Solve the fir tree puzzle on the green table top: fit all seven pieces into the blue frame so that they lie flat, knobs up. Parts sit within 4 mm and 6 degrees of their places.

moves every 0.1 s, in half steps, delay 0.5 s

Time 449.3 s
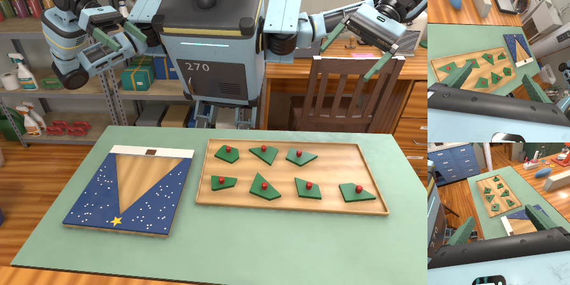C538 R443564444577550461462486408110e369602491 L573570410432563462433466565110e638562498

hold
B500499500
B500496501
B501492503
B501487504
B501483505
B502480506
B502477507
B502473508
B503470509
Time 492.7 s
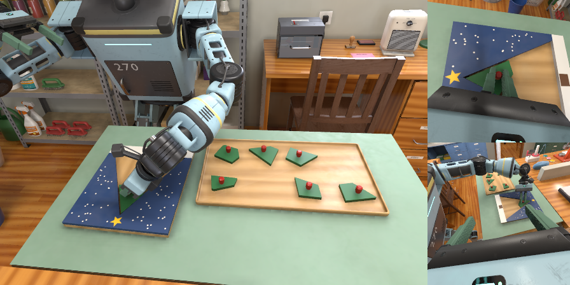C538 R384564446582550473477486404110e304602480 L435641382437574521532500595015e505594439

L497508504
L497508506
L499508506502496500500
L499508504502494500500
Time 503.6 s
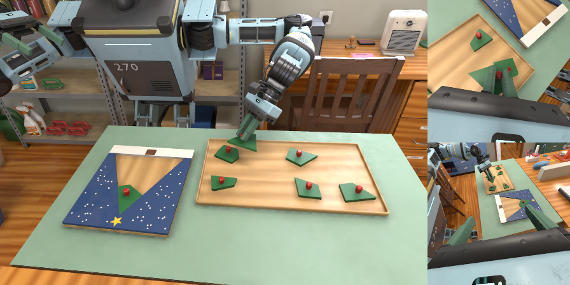C538 R384564445582550473477486404110e304602480 L513628419447578467447500585015e570581508

L454500490502462500500
L454500490500462500500
L454500488500462500500
L454500490500460500500
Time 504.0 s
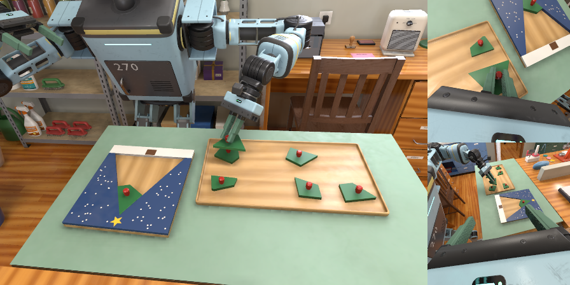C538 R384564445582550473477486404110e304602480 L502628417458578453425500566015e570582505

L454498490500460500500e467520422
L454498490500462500500e461518418
L454498490500462500500e450518414
L452500490500462500500
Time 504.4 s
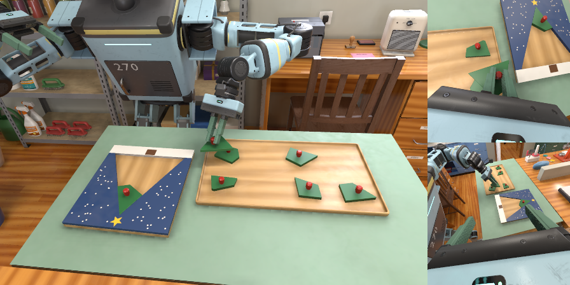C538 R384564445582550473477486404110e304602480 L492628414473578444409500542015e567586493

L452500488500462500500
L450502491500462500500
L448502491500462500500
L446504489500462500500
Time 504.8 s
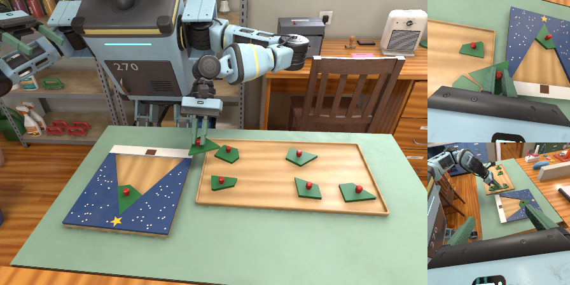C538 R384564445582550473477486404110e304602480 L482628412491578438401499514015e558590476

L444510489498462500500e408502434
L449520493498468500500e420490446
L461528493500476500500e434486462
L479534497502486500500e465490480
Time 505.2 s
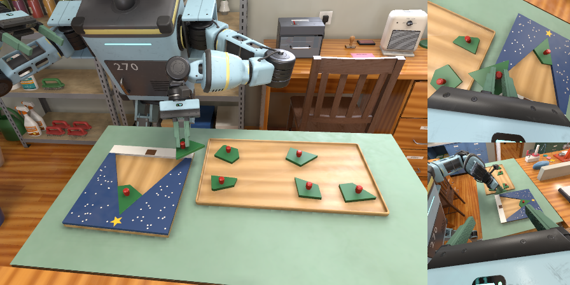C538 R384564445582550473477486404110e304602480 L471628410508578438401499485015e541595457

L494532499e489488493
L500526500e500488498
L502514500e502490500
Le500492500
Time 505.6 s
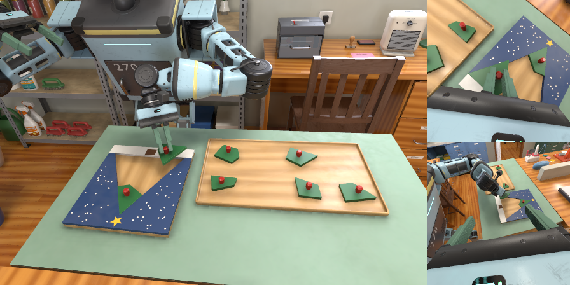C538 R384564445582550473477486404110e304602480 L460632408523578442408499462015e524595446

hold
hold
L500502500
hold
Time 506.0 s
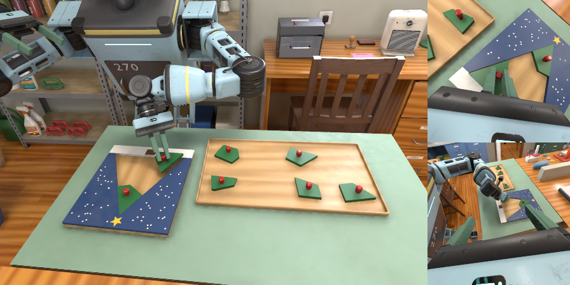C538 R384564445582550473477486404110e304602480 L459638408524578442408499460015e522592445

hold
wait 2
L501504496500498498500
L501508494
L500510498
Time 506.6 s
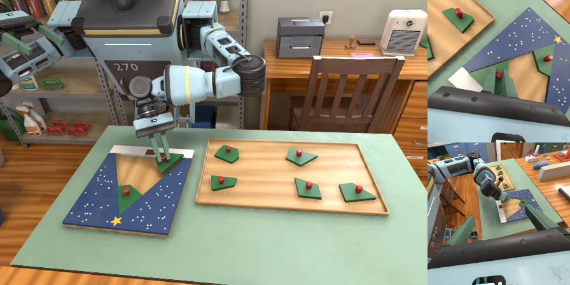C538 R384564445582550473477486404110e304602480 L459638408524578443408499460015e522592445

L500510500
L502510500
L502508502
L504506501
L504504501
L504504501
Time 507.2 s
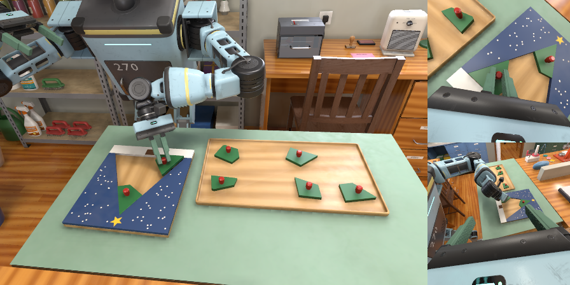C538 R384564445582550473477486404110e304602480 L459640407525578443409500459015e522593444

hold
hold
L500502500
L500500500500500500517
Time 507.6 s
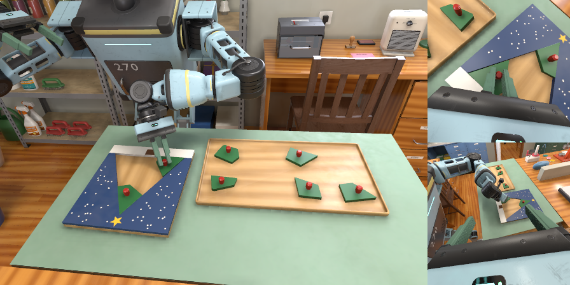C538 R384564445582550473477486404110e304602480 L460641407525578443409499459015e522593445

hold
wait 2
L500496500
L500484500
L500466500e499466496
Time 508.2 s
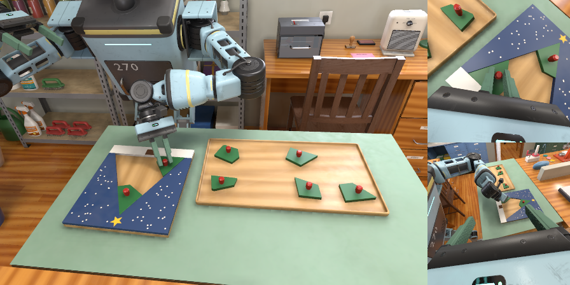C538 R384564445582550473477486404110e304602480 L460641407525578442409499459032e523593445

L506448499500502500500e508446499
L518436496500504500500e519450508
L549444489500508500500e556466529
L580462483500512500500e586478551
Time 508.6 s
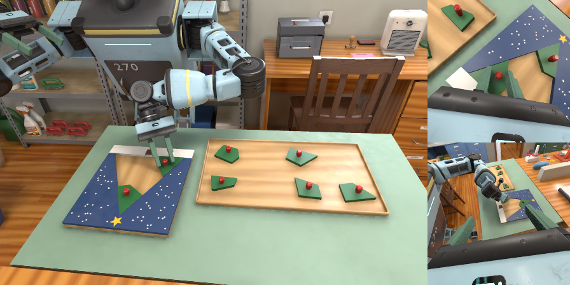C538 R384564445582550473477486404110e304602480 L460640407525578442409499459032e523593445

L598480481500514500500e596488568
L600492481498514500500e589500575
L602498478498514498500e586510581
L600500479498514498500e574510583
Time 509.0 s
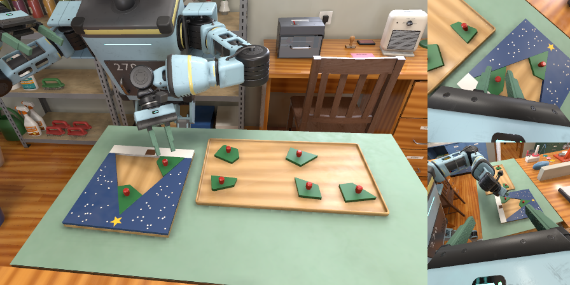C538 R384564445582550473477486404110e304602480 L465628406523578441407499462032e529583447

L602498478498514500500e569502590
L604500478498516500500
L602502478498516500500
L600502481498516500500
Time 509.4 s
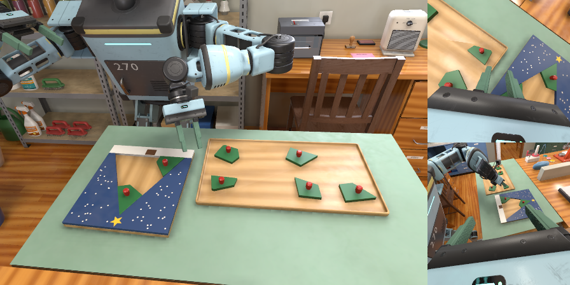C538 R384564445582550473477486404110e304603480 L487625402517577438404500473032e549582463

L600498479498516498500
L602500478498516498500
L602500478498516500500
L600500481498516500500
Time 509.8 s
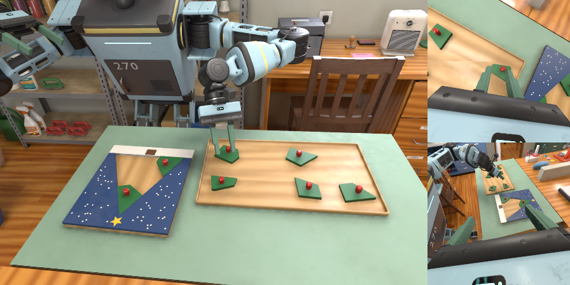C538 R384564445582550473477486404110e304602481 L509625397510576436401499484032e562583482

L600500481498516500500
L602500478498516500500
L602500478496516499500
L600502481496516499500
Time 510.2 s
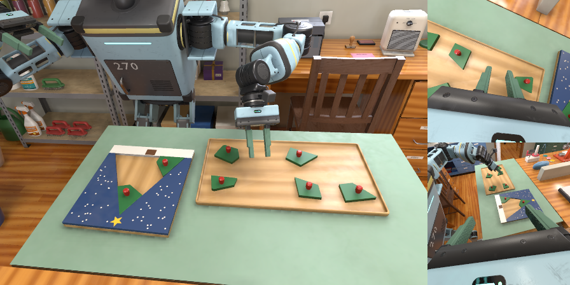C538 R384564445582550473477486404110e304602481 L532625392502575434400500496032e567582496

L602504480498516498500
L600506479498514500500
L596512479498514500500
L594518481500512498500
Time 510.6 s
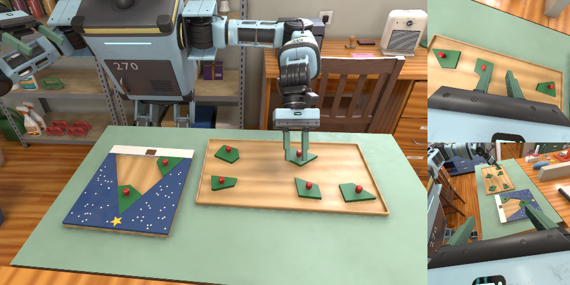C538 R384564445582550473477486404110e304602481 L554624387494574433400499508032e569582500

L579524485500510498500
L557528488498508498500e482508456
L535528493
L518520496500502498500
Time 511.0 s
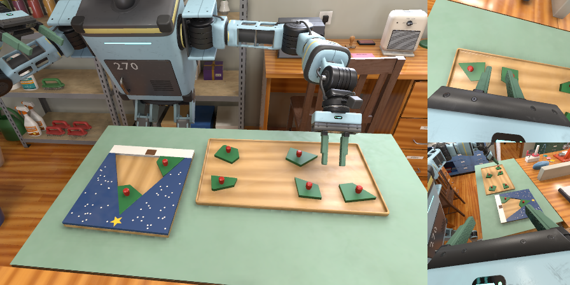C538 R384564445582550473477486404110e304602481 L576626383486573433402499519032e567583495

L504514499
L500506500500500500500
hold
hold
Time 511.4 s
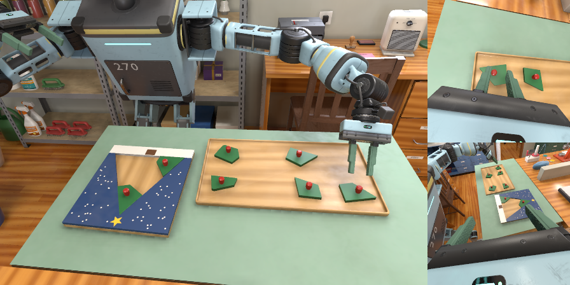C538 R384564445582550473477486404110e304603480 L589632380482572433403500525032e563586485

hold
hold
hold
L497514494500502500500
